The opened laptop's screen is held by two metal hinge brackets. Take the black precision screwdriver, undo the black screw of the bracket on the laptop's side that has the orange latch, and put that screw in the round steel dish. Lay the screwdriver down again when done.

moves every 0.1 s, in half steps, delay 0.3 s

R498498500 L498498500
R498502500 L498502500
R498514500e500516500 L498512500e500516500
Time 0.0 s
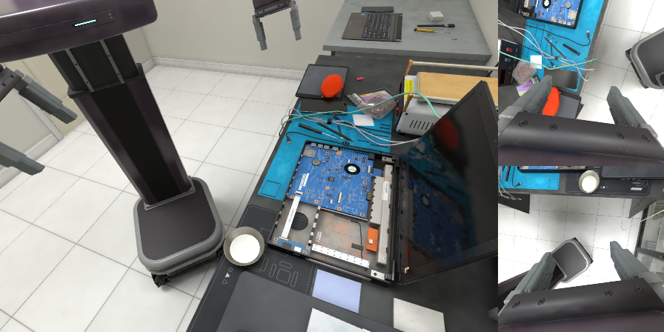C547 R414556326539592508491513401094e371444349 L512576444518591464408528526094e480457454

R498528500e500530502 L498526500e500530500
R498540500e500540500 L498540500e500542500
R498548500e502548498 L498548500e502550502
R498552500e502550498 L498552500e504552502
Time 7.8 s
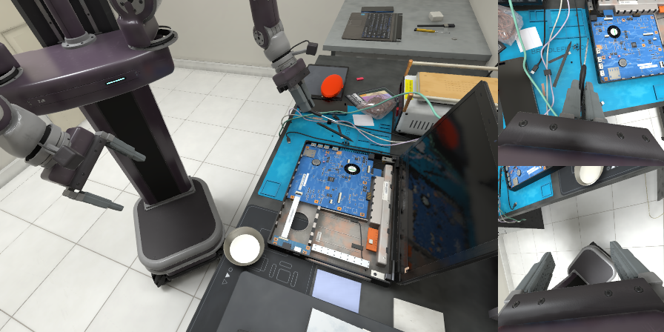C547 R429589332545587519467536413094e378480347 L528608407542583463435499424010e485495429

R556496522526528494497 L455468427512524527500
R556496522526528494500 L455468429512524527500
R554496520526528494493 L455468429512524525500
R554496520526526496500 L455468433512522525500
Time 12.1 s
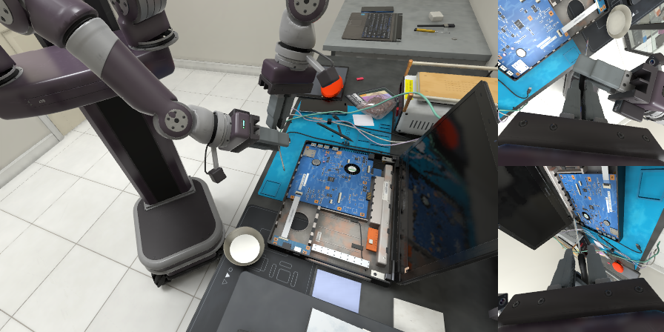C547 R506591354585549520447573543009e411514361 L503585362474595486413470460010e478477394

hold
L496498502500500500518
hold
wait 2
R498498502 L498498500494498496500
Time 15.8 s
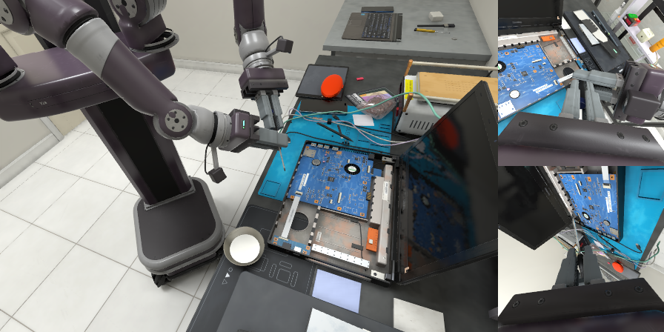C547 R506591354585549520447573543032e411514361 L502587361517558420413471460011e485484410

R472482494
R459476493
R459474493
R470482496500500500500 L503498490504504496500
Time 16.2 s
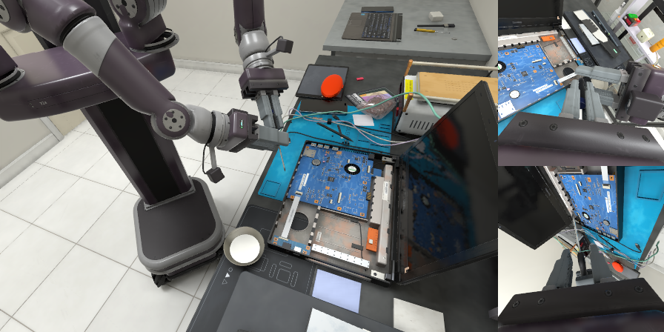C547 R504590354585549520447573543032e411513361 L502587361517558420413470460011e485484410

L516502469511512491500
R496498500 L525504452519518487500
L530504446523518484500
L530502444525520482500
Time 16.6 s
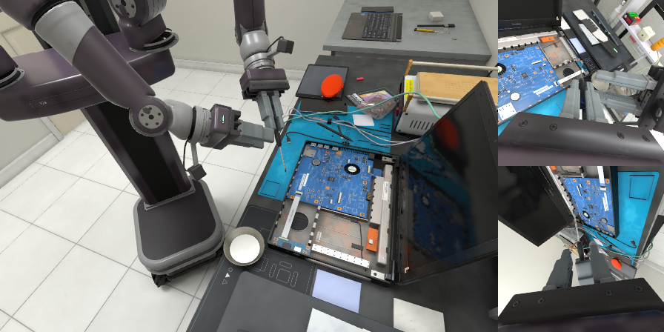C547 R497586353585549519448573543032e407505360 L504587358515560422411475463011e484484407

L528502446523520482500
L530502444523520482500
L532502444523520482500
L532502446523520482500
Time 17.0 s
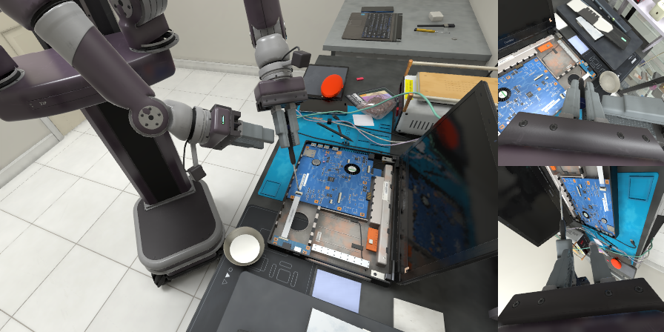C547 R497586352585549520448573543032e407505360 L511589346512572431404492474011e481482398

L532504446525520482500
L532504444525520482500
L532502446523518484500
L532500446523520482500
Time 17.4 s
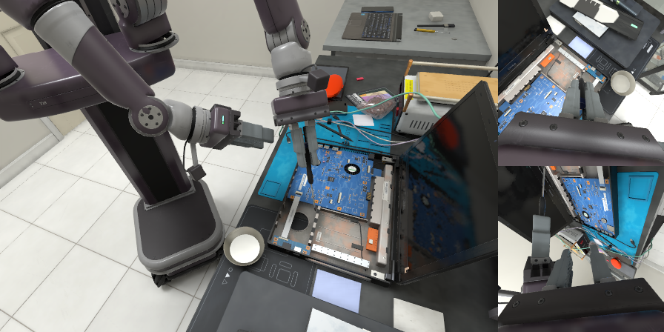C547 R497586352585549520447573543032e407505360 L519591333512582443401507490011e480485388

L534502446523520482500
L534502444523520482500
L534502446523520482500
L534504448523520482500
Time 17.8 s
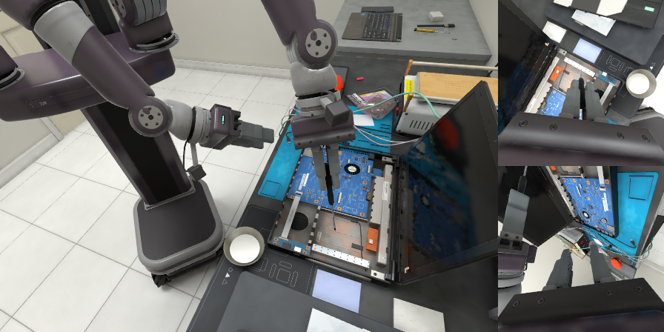C547 R497586352585549520447573543032e407505360 L527592321515589457402520508011e479492379

L533508452521518483500
L525514460517514485500
L518520473513510489500
L511522483508506493500
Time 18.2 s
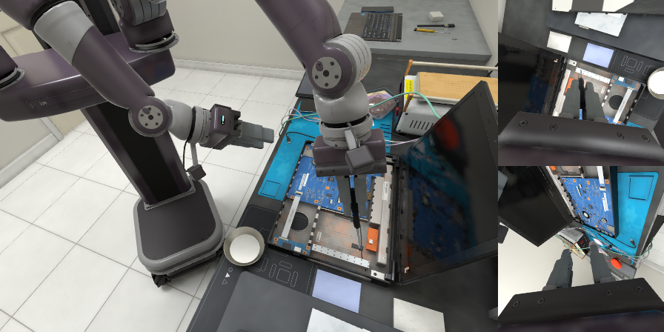C547 R497586352585549520447573543032e407505360 L535593308520593469408529526011e480506371

L504524496
L498518502
hold
hold
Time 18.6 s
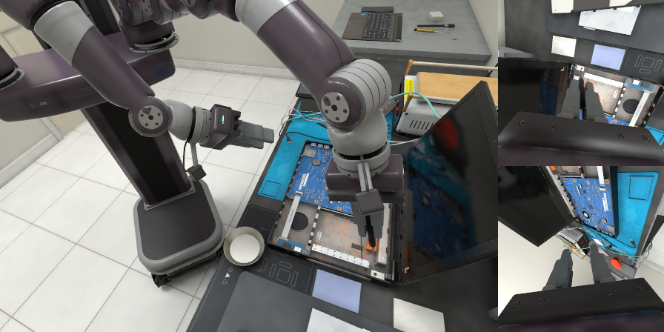C547 R497586352585549520447573543032e407505360 L538598304524594474411532533011e480518367

hold
L496498502
L496498502
L494498502
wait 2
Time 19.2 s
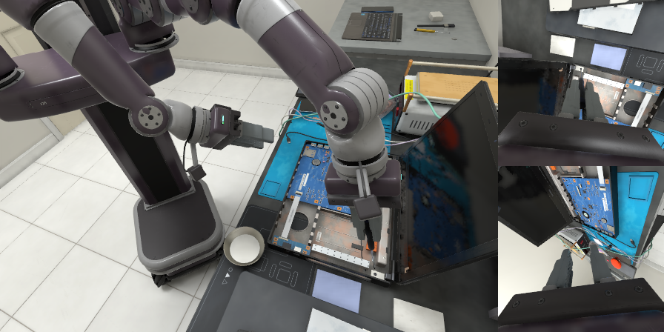C547 R497586352585549520447573543032e407505360 L538599304524594474411532533011e480519367

hold
L498496502511542489500
L498496502521582479500
L496498504522594474500
L496496504522596472500
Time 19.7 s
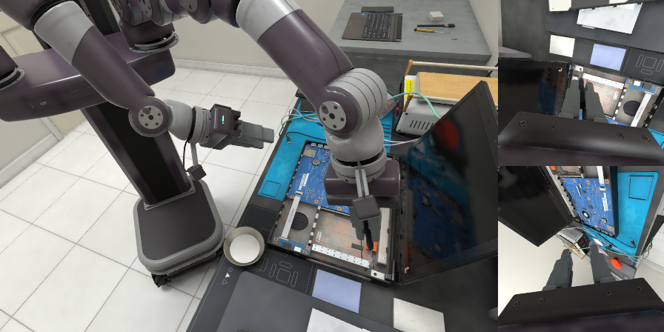C547 R497586352585549520447573543032e407505360 L538599304524594474411532533011e480518367

L496496502524596472500
L494498502524596472500
L496498502524596474500
L498496502524596474500
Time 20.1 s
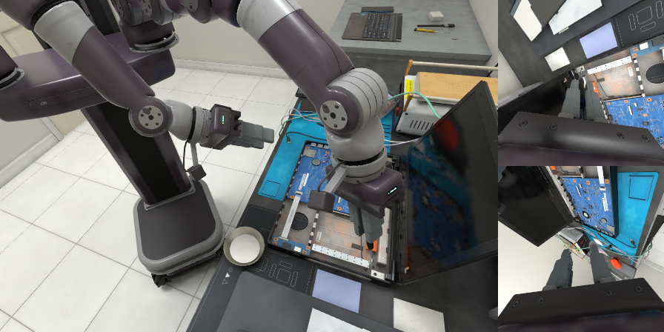C547 R497586352585549520447573543032e407505360 L538599304524594474467533589011e480518367

L498496502524596474500
L498496502522596472500
L496498504522594472500
L496498502524596472500
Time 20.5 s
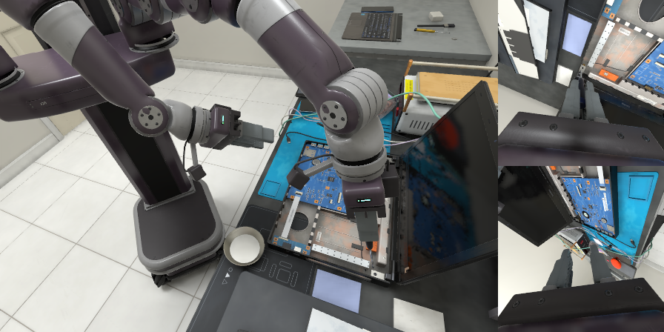C547 R497586352585549520447573543032e407505360 L538599304523594475541514590011e480519367

L498496502524598472500
L498496502524596472500
L498496502524596472500
L496496500524596472500
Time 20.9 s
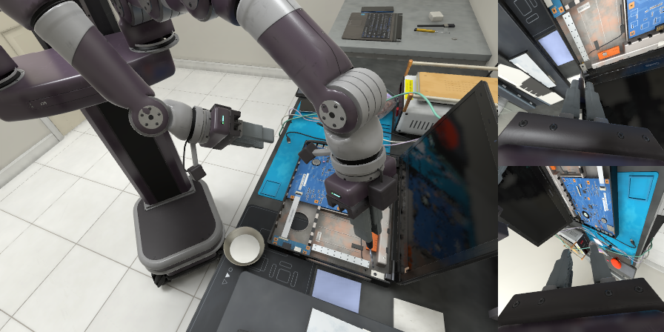C547 R497586352585549520447573543032e407505360 L538599305523594474591488540011e480518367

L498496500524596474500
L498496500524596474500
L498498504522596472500
L496498504522596472500
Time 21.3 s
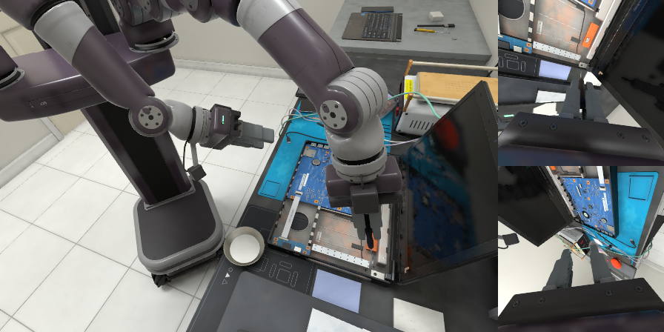C547 R497586352585549520447573543032e407505360 L538599304524594474589469467011e480519367

L496496500524596472500
L496496500524596472500
L498496502522596474500
L500496500522590476500
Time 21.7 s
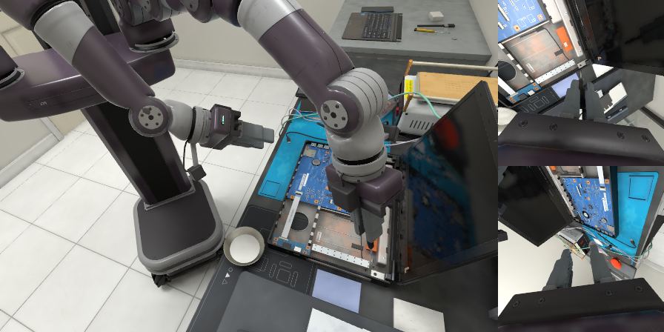C547 R497586352585549520447573543032e407505360 L538599305524594474535467412011e480519367

L500502500513554485500
L498506498504518494500
L496506500
hold
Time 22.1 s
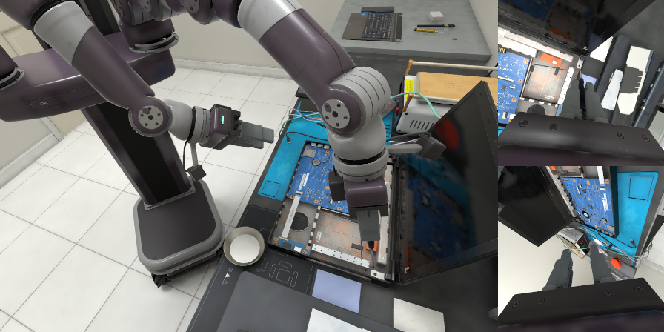C547 R497586352585549520447573543032e407505360 L538599304523594475467483407011e480520367

hold
L498496502
hold
L498498502
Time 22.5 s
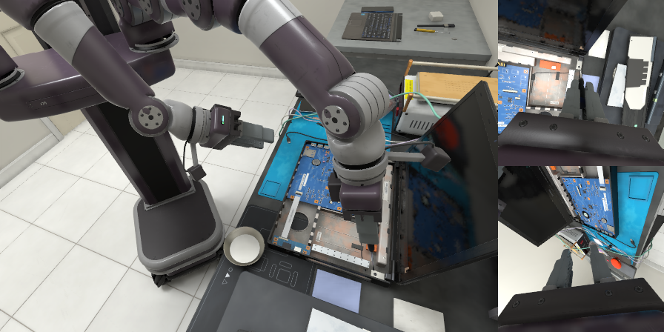C547 R497586352585549520447573543032e407505360 L538601304523594475464484408011e480521367

L502502504
L504506504502500500500
L506506502502500502500
L504506500
L498504502
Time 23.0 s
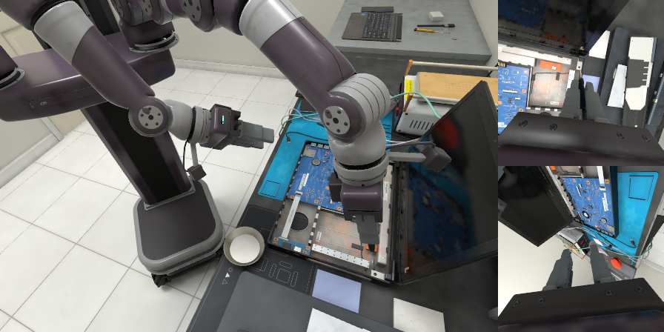C547 R497586352585549520447573543032e407505360 L539601304523594475464484408011e481524367

hold
hold
hold
L498504502
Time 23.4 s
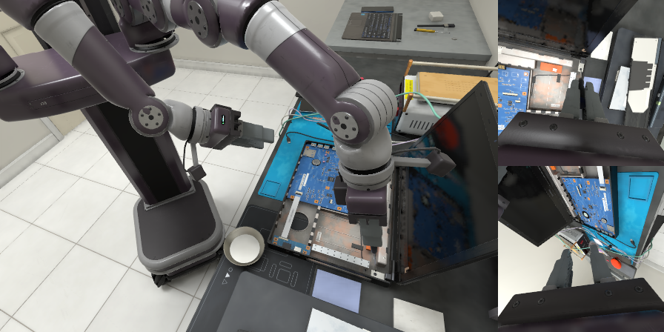C547 R497586352585549520447573543032e407505360 L540603304522594476464485408011e481527367

L498510500
L498510498
L498506500
L498504500
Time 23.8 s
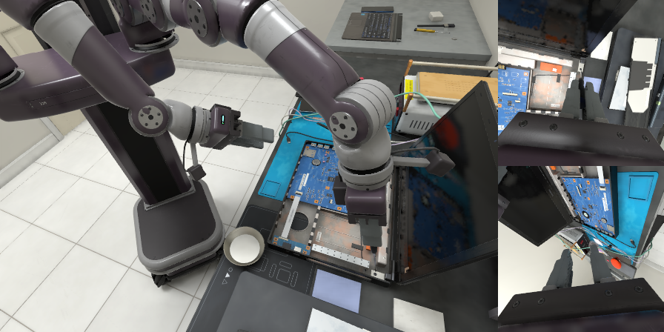C547 R497586352585549520447573543032e407505360 L540604304522594476464485408011e481529367

L498506500498492502500
L498506500491456511500
L498506504479418521500
L496506504476400526500
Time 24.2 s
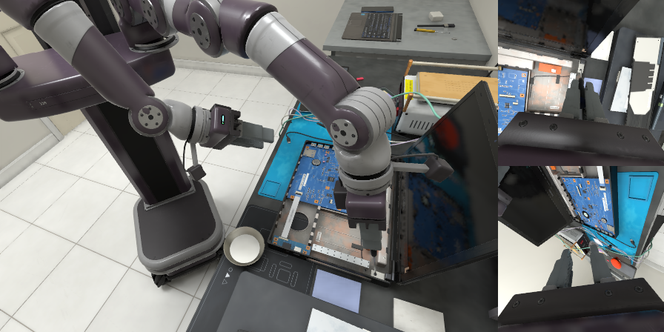C547 R497586352585549520448573543032e407505360 L540605304522594476465485408011e481534367

L494506504476396528500
L494506504478396528500
L492506507476396528500
L492506507476394530500
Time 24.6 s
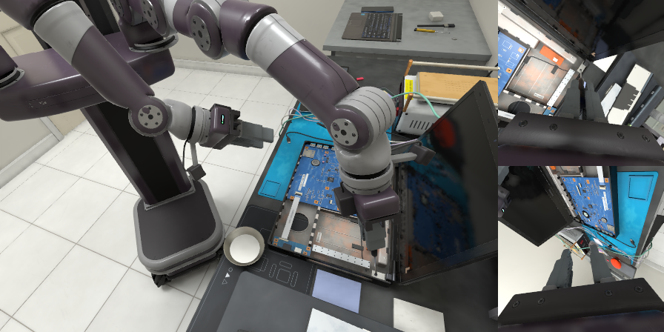C547 R497586352585549520447573543032e407505360 L541605304523594475526470408011e482532367

L492506507476396530500
L490506507476394530500
L490506507478396530500
L490506507478396530500
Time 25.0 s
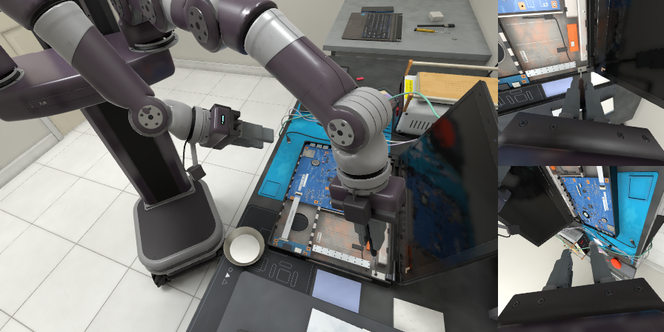C547 R497586352585549520447573543032e407505360 L540606304523594475587468462011e481530367

L492506507476396532500
L492506507476396532500
L494504504478396532500
L492504505478396530500
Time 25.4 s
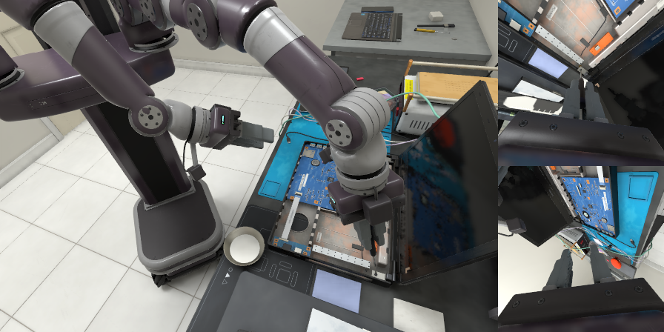C547 R497586352585549520447573543032e407505360 L540606304524594475594484531011e481528367

L492506505478396528500
L494506506476396530500
L494504506476396530500
L494504504478396530500
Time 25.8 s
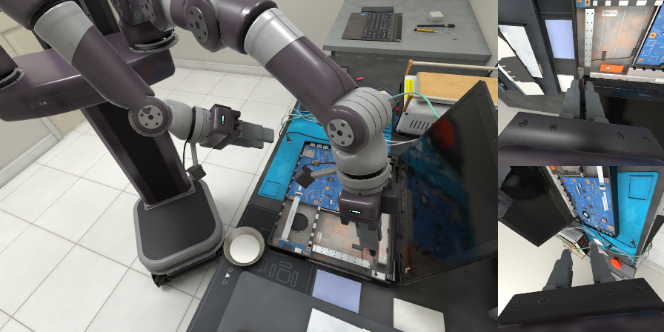C547 R497586352585549520447573543032e407505360 L540606304524594475536516592011e481529366

L494504504478396530500
L494504504478394530500
L494504504478394530500
L494506506478396530500
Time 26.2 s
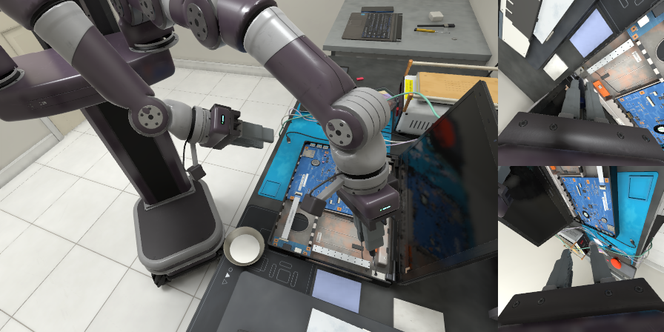C547 R497586352585549520447573543032e407505360 L540606304523594475457533584011e481529367

L495506508476396530500
L495506508478396530500
L492506507480402527500
L494504502489438517500
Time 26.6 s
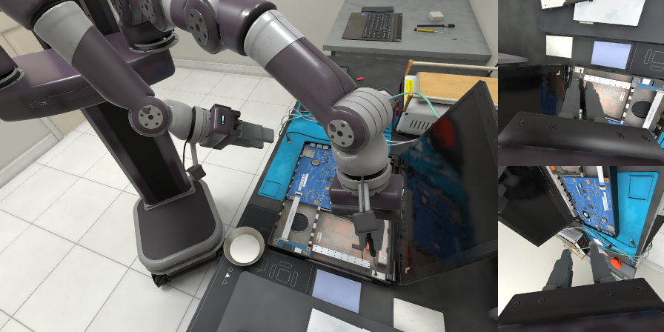C547 R497586352585549520447573543032e407505360 L540606304523594474406528521011e481529367

L494502502
hold
hold
L492482507
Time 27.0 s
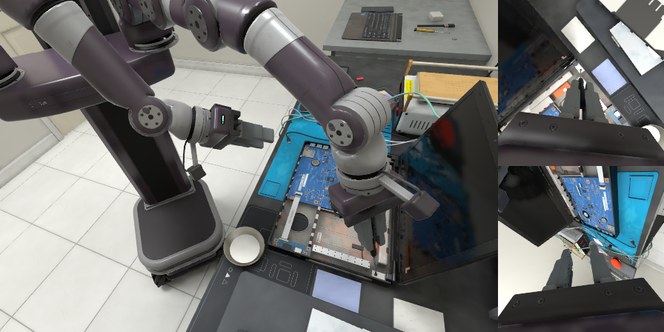C547 R497586352585549520447573543032e407505360 L540605304523594475408514464011e481531366

L489468511502506500500
L489470509511542489500
L492486507521582479500
L494496504524600474500
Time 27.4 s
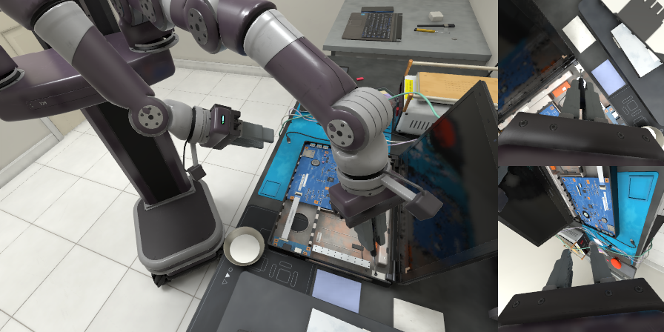C547 R497586352585549520447573543032e407505360 L540603304523594475408513464011e481525367

L498498502524604474500
L498498502524602474500
L496498502524604472500
L494496502524604472500
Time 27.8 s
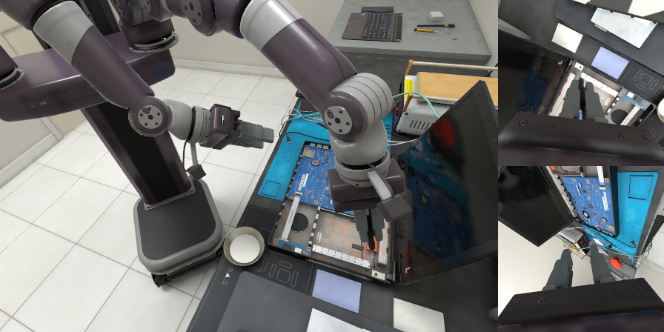C547 R497586352585549520447573543032e407505360 L539601305523594476408529525011e481523367

L494496504524604472500
L498496504524602474500
L500496504524602474500
L496498504524604472500
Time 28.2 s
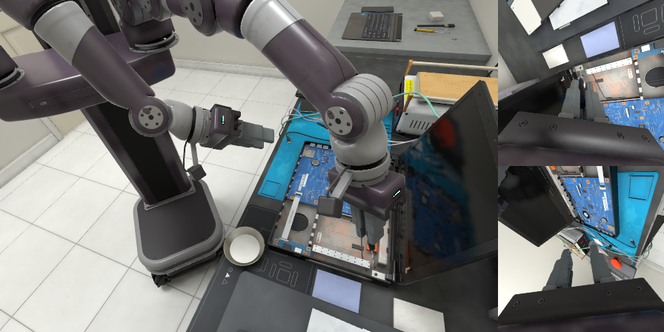C547 R497586352585549520447573543032e407505360 L539601305523594476461532587011e481522367

L496498502524604472500
L496498502524602472500
L498496502524604472500
L498496504524604472500
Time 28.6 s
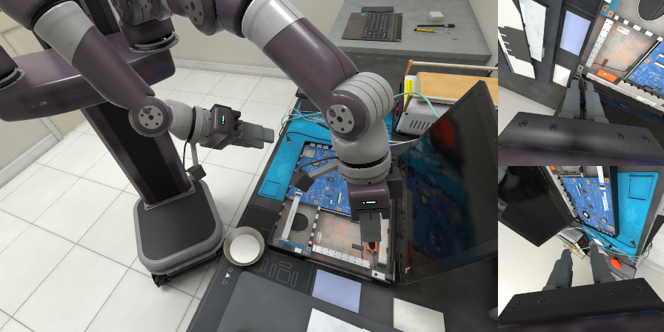C547 R497586352585549520447573543032e407505360 L539601305523594475540514591011e481523367

L496498502524602472500
L496498502524602472500
L498496500526604472500
L498496502524602472500
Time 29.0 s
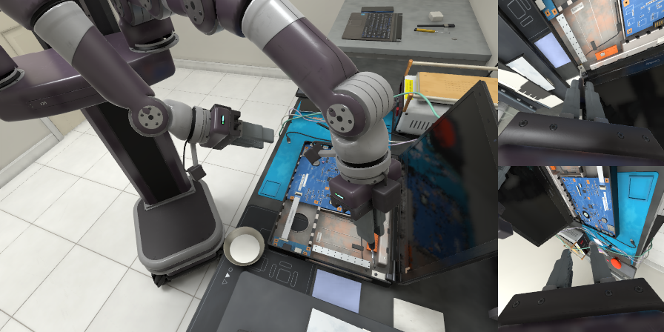C547 R497586352585549520447573543032e407505360 L539601305522594475593487535011e481523367

L498498500524604472500
L498496500524604472500
L496496500524602472500
L496496500524602472500
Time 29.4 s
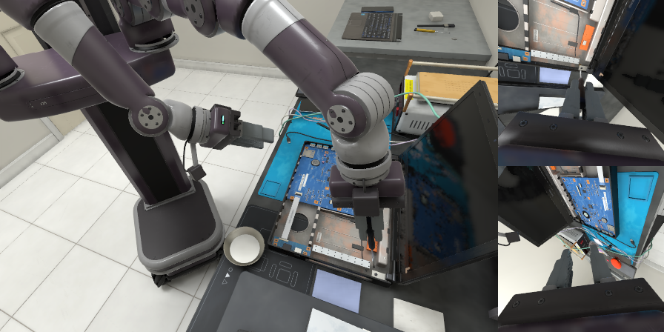C547 R497586352585549520447573543032e407505360 L539601305523594476585469457011e481524367

L496496502524604472500
L496496502524604472500
L496498500522596474500
L498504500513560485500
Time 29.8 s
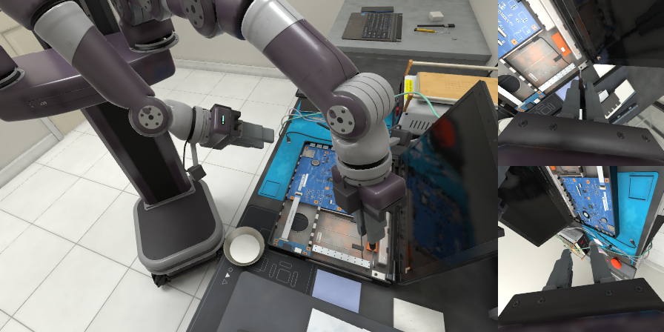C547 R497586352585549520447573543032e407505360 L539601305523594476521471406011e481524367

L502508500504520496500
L500506500
hold
hold
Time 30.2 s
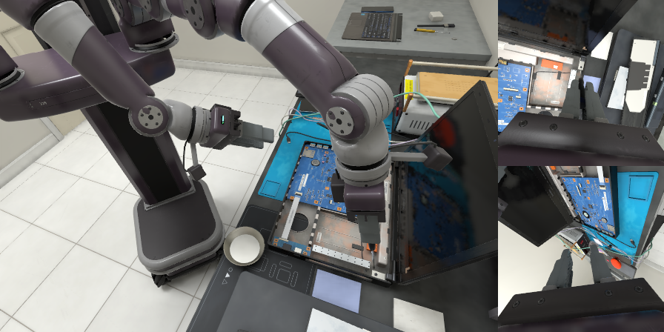C547 R497586352585549520447573543032e407505360 L539602305522594476465485408011e481527367

hold
hold
L502502498
L504508496
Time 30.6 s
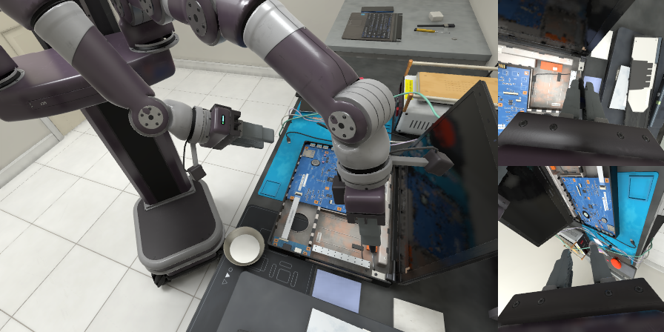C547 R497586352585549520447573543032e407505360 L540603304522594476464485408011e481527367

L502512498
L500510500
L498506500
L498506500498494500500
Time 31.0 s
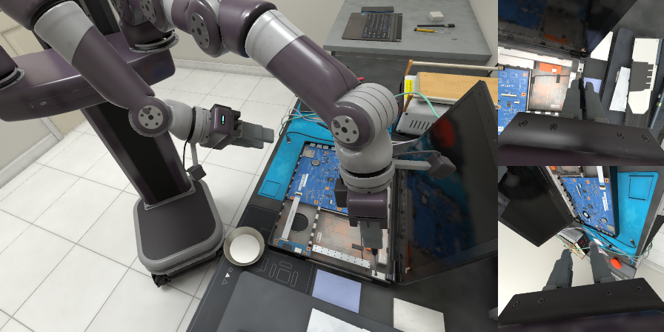C547 R497586352585549520447573543032e407505360 L541605303522595476464485408011e481534367

L498506502489458511500
L498506504479418521500
L496506502478400526500
L494506502478396528500
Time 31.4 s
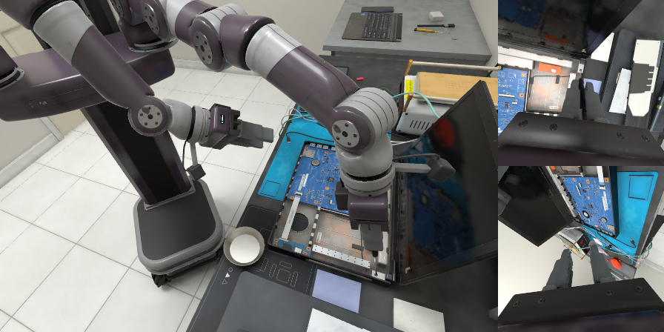C547 R497586353585549520448573543032e407505360 L541605303522594476478481404011e481539367

L494506504476394528500
L492506505476394528500
L490506507476396528500
L492506507476396530500
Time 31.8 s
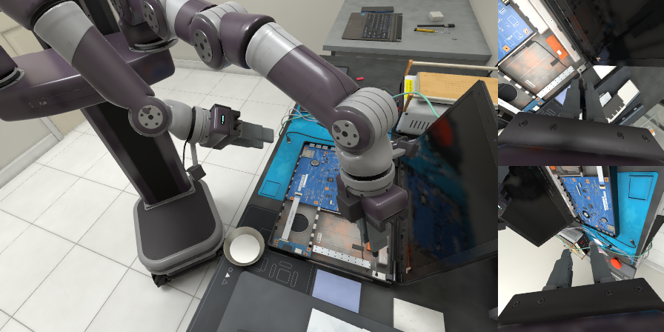C547 R497586352585549520447573543032e407505360 L541605303523594476554467422011e481536367

L492504507476396530500
L490504507476394530500
L490506507476394530500
L490506507476396530500e504496498
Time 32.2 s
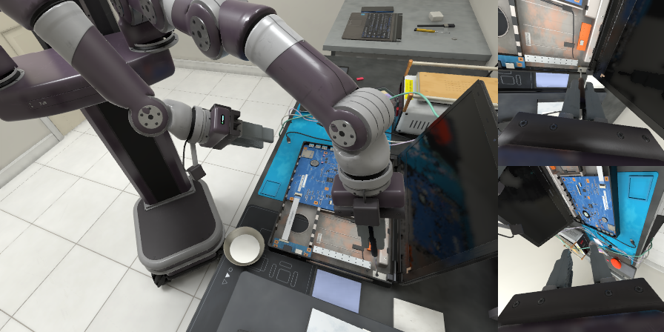C547 R497586352585549520447573543032e407505360 L541606304523594475596474491011e481533367

L492504507476396532500
L490506507476396530500
L490506507476394530500
L494504504478396532500
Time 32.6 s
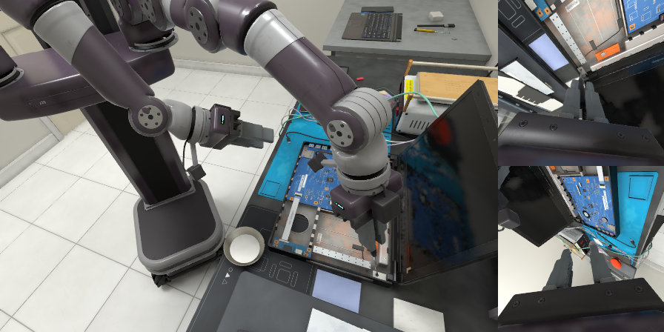C547 R497586352585549520447573543032e408505360 L540606304524594475576498565011e481530367

L494504504478396532500
L494504506476396530500
L492504505476394528500
L492504505478396528500
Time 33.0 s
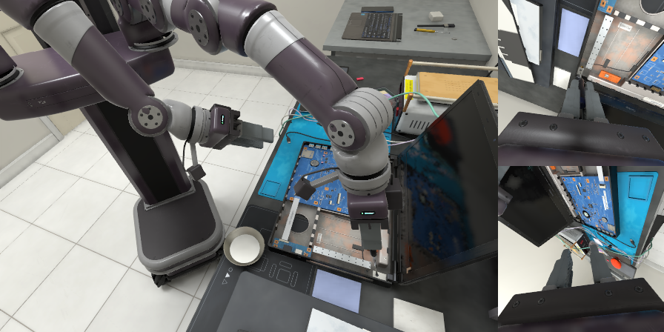C547 R497586352585549520447573543032e408505360 L540606304523594475506524597011e481531367

L494504504478396530500
L494504506476396530500
L495506508476396530500
L492504507478394530500
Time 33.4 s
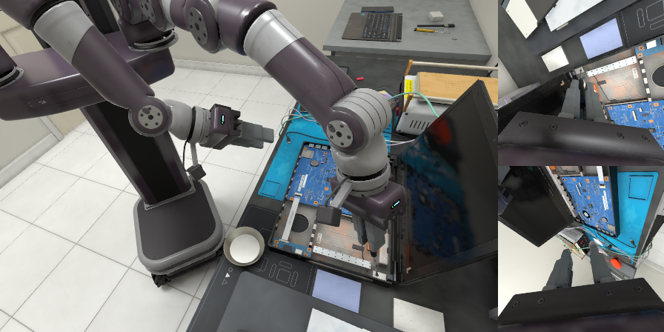C547 R497586352585549520447573543032e408505360 L540606303523594475432534565011e481531366

L492504507478394530500
L492504507480404527500
L494502504489440519500
L496500502
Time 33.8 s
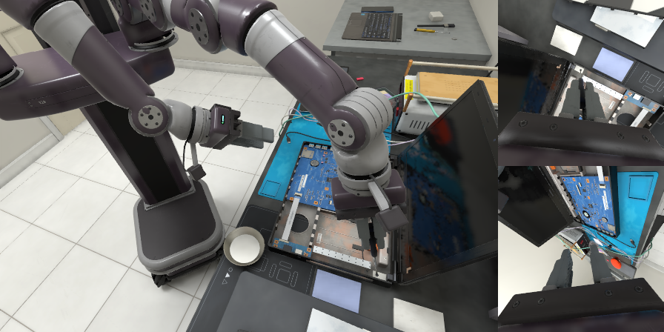C547 R497586352585549520447573543032e408505360 L540605303524594475403522490011e481530367

L494502504500496502500
L494502504
hold
hold
